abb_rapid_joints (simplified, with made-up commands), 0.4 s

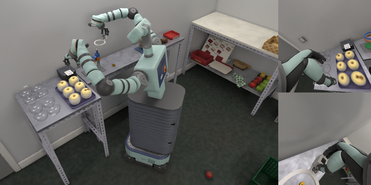R joints 138 55 -115 83 -130 143 -99, 530 -254 1124, 0 -1 -100, -13 -99 1, 23, tips 12 20 104, 17 56 105, 2 56 105. L joints -41 121 87 100 133 -92 68, 468 304 1201, 0 -17 -99, -100 -1 0, 58, tips 12 -4 104, 18 -75 105, 3 -75 106. Torso joints 196. Base. Camera -266 1193 1947, 23 -70 -67, -95 -33 1
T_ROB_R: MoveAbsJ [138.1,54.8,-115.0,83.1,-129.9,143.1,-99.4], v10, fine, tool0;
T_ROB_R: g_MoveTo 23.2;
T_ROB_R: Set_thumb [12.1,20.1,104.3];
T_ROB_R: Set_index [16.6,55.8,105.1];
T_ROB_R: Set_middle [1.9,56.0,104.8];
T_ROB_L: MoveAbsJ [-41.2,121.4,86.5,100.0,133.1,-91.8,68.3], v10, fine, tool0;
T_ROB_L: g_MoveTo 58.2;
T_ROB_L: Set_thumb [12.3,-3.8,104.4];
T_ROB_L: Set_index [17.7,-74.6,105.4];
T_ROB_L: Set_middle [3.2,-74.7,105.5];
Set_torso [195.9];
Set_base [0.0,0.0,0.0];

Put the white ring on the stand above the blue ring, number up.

T_ROB_R: MoveAbsJ [138.7,39.2,-120.4,62.2,-125.6,149.1,-105.1], v300, fine, tool0;
T_ROB_R: g_MoveTo 8.7;
T_ROB_R: Set_thumb [16.7,61.1,82.5];
T_ROB_R: Set_index [16.8,26.9,91.1];
T_ROB_R: Set_middle [3.5,40.4,97.9];
T_ROB_L: MoveAbsJ [-40.9,121.4,86.7,100.0,133.3,-92.1,68.6], v10, fine, tool0;
T_ROB_L: Set_thumb [12.6,-4.3,104.4];
T_ROB_L: Set_index [17.5,-74.4,105.2];
T_ROB_L: Set_middle [3.2,-74.1,105.5];
Set_torso [195.1];
